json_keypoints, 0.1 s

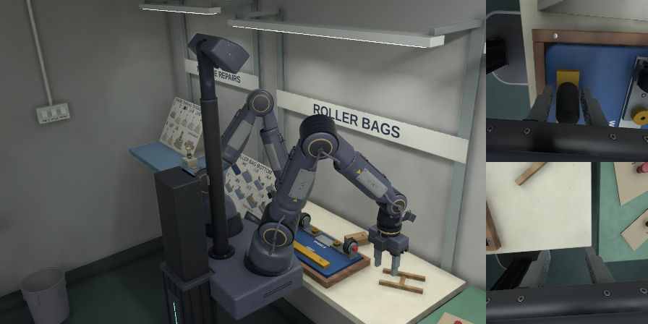R 292 -421 182, 0 0 -100, 0 -100 0, 50. L 297 49 68, 0 0 -100, 100 -5 0, 39. Base. Camera -690 -1156 1030, 51 77 -38, 82 -57 -6
{"right": {"points": [292.1, -420.5, 301.7, 292.1, -385.7, 181.6, 292.2, -455.5, 181.7]}, "left": {"points": [298.0, 49.6, 187.6, 327.0, 47.9, 67.4, 267.9, 51.0, 67.7]}, "base": [0.0, 0.0, 0.000]}

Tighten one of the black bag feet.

{"right": {"points": [291.8, -421.0, 301.7, 291.9, -386.2, 181.7, 292.0, -456.1, 181.8]}, "left": {"points": [297.9, 49.6, 188.3, 316.2, 50.9, 68.2, 279.0, 48.1, 68.3]}, "base": [0.0, 0.1, 0.000]}
